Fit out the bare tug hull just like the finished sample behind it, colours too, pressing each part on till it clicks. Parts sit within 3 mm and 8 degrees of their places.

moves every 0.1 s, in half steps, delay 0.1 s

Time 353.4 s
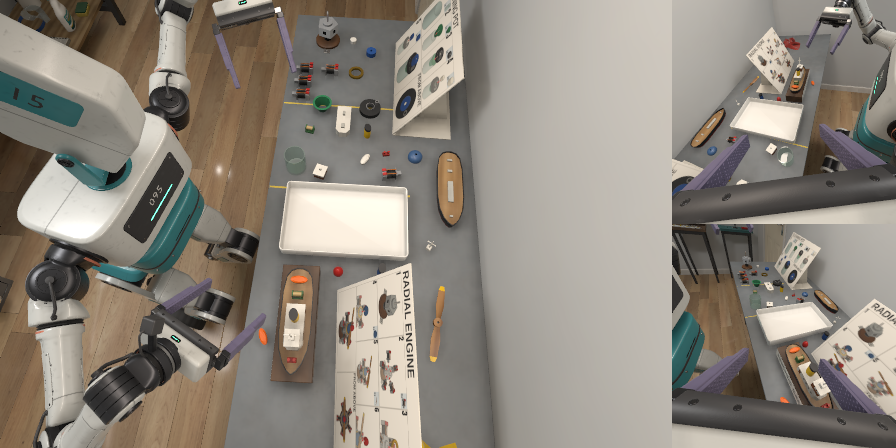C567 R449689290541565564585498447128e376700223 L459669417527567430406503466128e389674488

hold
R500496500 L500496500
R500484500e500484500 L500484500e500484500
R500468500e500466500 L500468500e500466500
R500454500e502456500 L500454500e502456500
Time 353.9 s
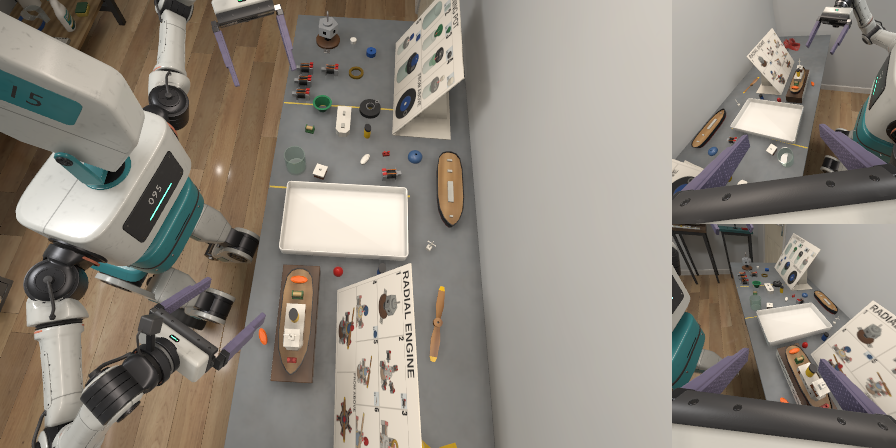C567 R449687290541565564585498447128e376699223 L459666417527567430406503466128e389672488

R500450500e506454500 L500450500e506456500
R500454500e504458500 L500454500e504460500
R500462500e500462500 L500460500e502462500
R500462500e500464500 L500462500e500462500
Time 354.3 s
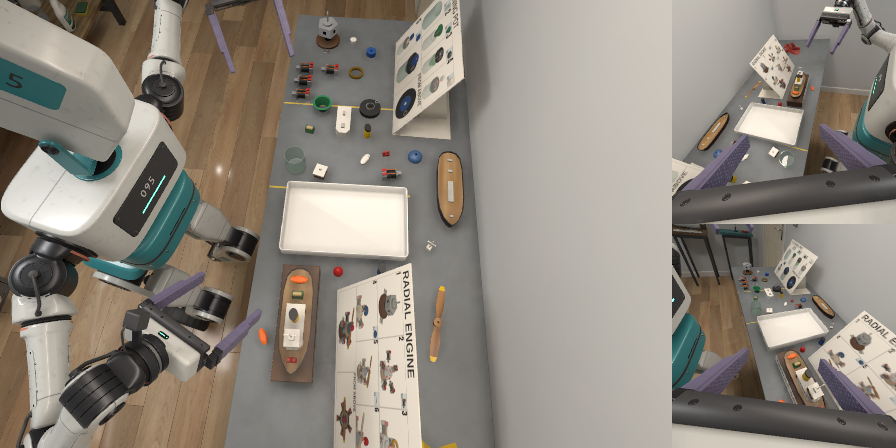C567 R449676290541565564585498447128e377689223 L459656417527567430406503466128e390663488

R500464500e498464500 L500466500e498464500
R500462500e500462500 L500464500e498462500
R500464500e498462500 L500462500e498462500
R500472500e492466498 L500472500e492464500
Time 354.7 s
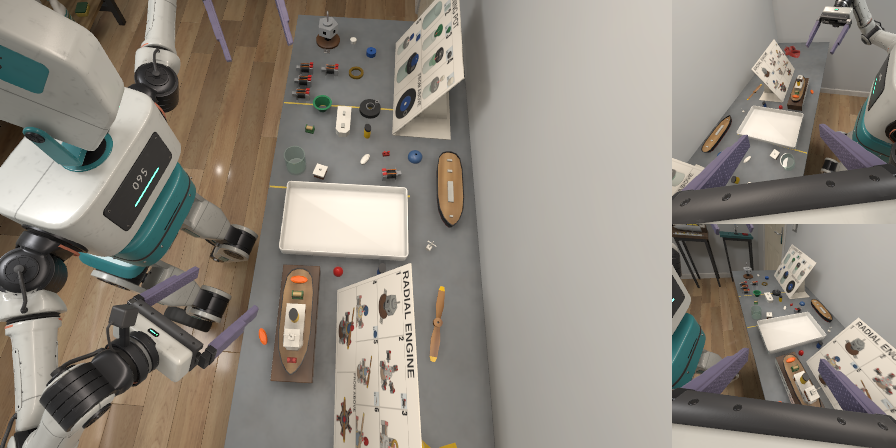C567 R449668290541565564585498447128e377681223 L459648417527567430406503466128e390654488

Re492482498 L500488500e492482502
Le500494500
hold
hold
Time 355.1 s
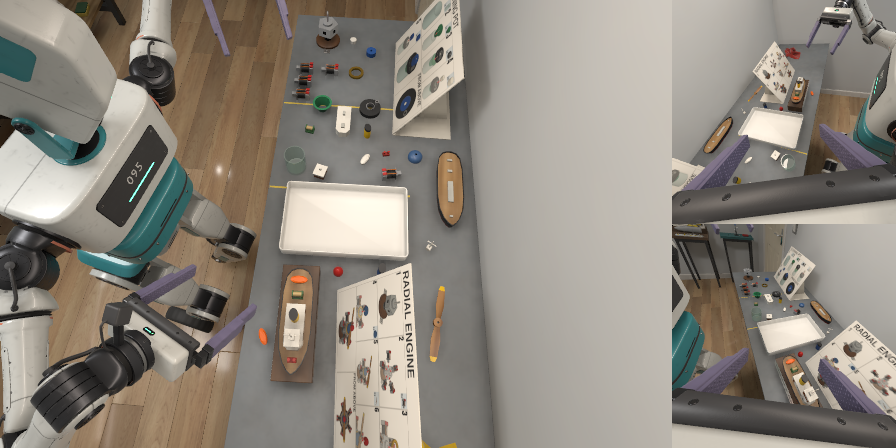C567 R449666290541565564585498447128e376676223 L459645417527567430406503466128e389650488

hold
L516526502498492500460
L534554506496484500460
L548574510494478498460
